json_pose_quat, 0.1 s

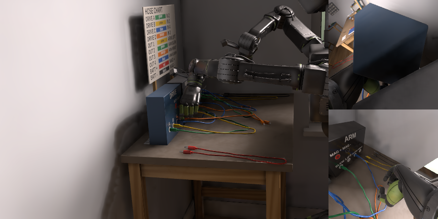R 404 -275 140, 23 0 -97, 1 -100 0, 9, tips 18 30 107, 18 64 108, 6 43 74, -10 40 66, -21 39 59. L 575 47 44, 14 -6 -99, 0 -100 6, 12, tips 18 -27 107, 18 -65 108, 7 -43 68, -10 -40 59, -22 -40 54. Base. Camera 136 1535 504, 32 -91 -26, -95 -31 -7
{"right": {"position": [0.404, -0.275, 0.140], "rotation": [0.001, -0.993, -0.007, -0.117], "gripper": 0.009, "thumb": [0.018, 0.030, 0.107], "index": [0.018, 0.064, 0.108], "middle": [0.006, 0.043, 0.074], "ring": [-0.010, 0.040, 0.066], "little": [-0.021, 0.039, 0.059]}, "left": {"position": [0.575, 0.047, 0.044], "rotation": [0.028, 0.997, 0.000, 0.071], "gripper": 0.012, "thumb": [0.018, -0.027, 0.107], "index": [0.018, -0.065, 0.108], "middle": [0.007, -0.043, 0.068], "ring": [-0.010, -0.040, 0.059], "little": [-0.022, -0.040, 0.054]}, "base": [0.000, 0.000, 0.000]}

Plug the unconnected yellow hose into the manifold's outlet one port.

{"right": {"position": [0.404, -0.274, 0.140], "thumb": [0.017, 0.029, 0.106]}, "left": {"position": [0.563, 0.047, 0.056], "rotation": [0.027, 0.997, 0.004, 0.077], "gripper": 0.010, "thumb": [0.017, -0.030, 0.106], "index": [0.017, -0.064, 0.107], "middle": [0.007, -0.043, 0.074], "ring": [-0.010, -0.041, 0.062], "little": [-0.022, -0.039, 0.058]}}
